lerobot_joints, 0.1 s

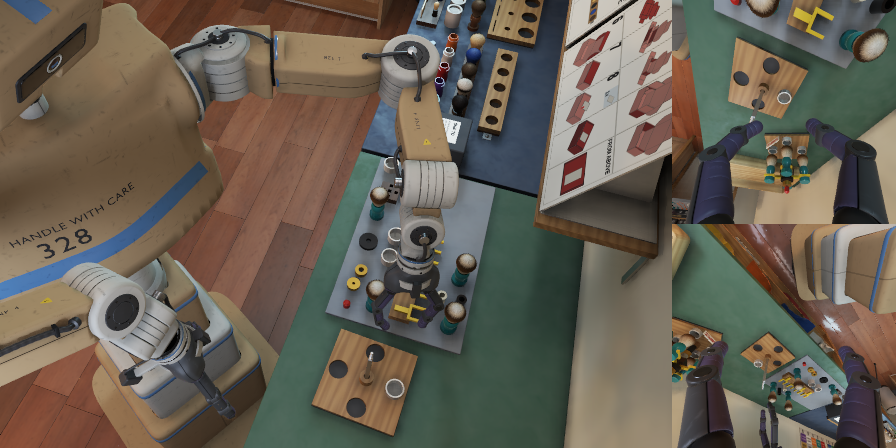R joints 115 1 -109 107 -54 11 34, 325 2 273, 6 21 -98, -97 25 0, 126, tips 0 -74 146, 0 74 147. L joints 91 52 -100 95 -64 0 7, 454 316 200, 21 -21 -96, 60 80 -4, 50, tips 0 34 146, 0 -33 147. Torso joints 614. Base. Camera 661 -63 1151, -39 38 -84, 66 75 2
{"right_j1.pos": 115.1, "right_j2.pos": 0.5, "right_j3.pos": -109.3, "right_j4.pos": 107.2, "right_j5.pos": -53.6, "right_j6.pos": 11.2, "right_j7.pos": 33.7, "right_grip.pos": 100, "right_thumb_x.pos": 0.0, "right_thumb_y.pos": -74.5, "right_thumb_z.pos": 146.1, "right_index_x.pos": 0.0, "right_index_y.pos": 73.7, "right_index_z.pos": 146.7, "left_j1.pos": 91.1, "left_j2.pos": 51.7, "left_j3.pos": -99.7, "left_j4.pos": 95.3, "left_j5.pos": -63.7, "left_j6.pos": -0.3, "left_j7.pos": 7.1, "left_grip.pos": 40, "left_thumb_x.pos": 0.0, "left_thumb_y.pos": 33.9, "left_thumb_z.pos": 146.0, "left_index_x.pos": 0.0, "left_index_y.pos": -32.8, "left_index_z.pos": 146.8, "t1.pos": 613.7, "forward.pos": 0.0, "left.pos": 0.0, "turn_left.pos": 0.0}

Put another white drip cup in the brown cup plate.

{"right_j1.pos": 115.1, "right_j2.pos": 0.6, "right_j3.pos": -109.3, "right_j4.pos": 107.2, "right_j5.pos": -53.6, "right_j6.pos": 11.2, "right_j7.pos": 33.7, "right_grip.pos": 100, "right_thumb_x.pos": 0.0, "right_thumb_y.pos": -74.4, "right_thumb_z.pos": 146.1, "right_index_x.pos": 0.0, "right_index_y.pos": 73.6, "right_index_z.pos": 146.8, "left_j1.pos": 89.5, "left_j2.pos": 55.2, "left_j3.pos": -98.8, "left_j4.pos": 102.1, "left_j5.pos": -68.2, "left_j6.pos": -6.8, "left_j7.pos": 26.4, "left_grip.pos": 40, "left_thumb_x.pos": 0.0, "left_thumb_y.pos": 34.4, "left_thumb_z.pos": 146.1, "left_index_x.pos": 0.0, "left_index_y.pos": -33.5, "left_index_z.pos": 146.8, "t1.pos": 613.7, "forward.pos": 0.2, "left.pos": 0.1, "turn_left.pos": 0.0}
